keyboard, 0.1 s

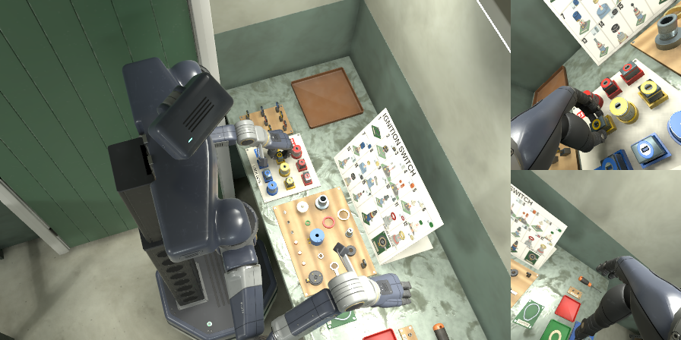R 272 1393 338, 0 100 0, 96 0 29, 96, tips 15 -12 123, 21 106 124, 4 106 125, -13 107 122, -28 104 102. L 50 1796 929, 1 100 2, -96 1 -29, 19, tips 15 -29 125, 24 -63 126, 6 -63 126, -10 -44 56, -22 -42 51. Base. Camera 1838, -2 90 44, 100 2 0

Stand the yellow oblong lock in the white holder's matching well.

L> r2 z7 thumb 0 2 0 index 0 -2 0 middle 0 -2 0 ring 0 1 2
